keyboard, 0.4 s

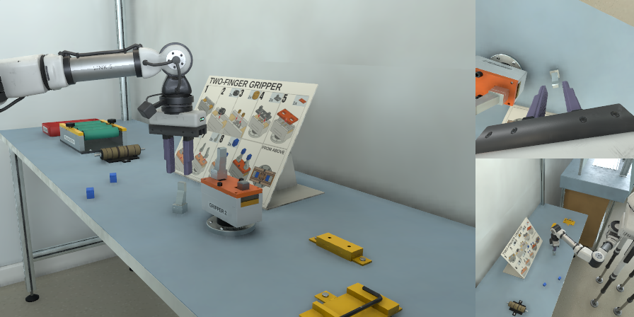R -123 244 914, 1 100 1, -93 0 37, 30. Base. Camera 1141, 0 24 97, 100 0 0

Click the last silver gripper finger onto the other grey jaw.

> f4 e1
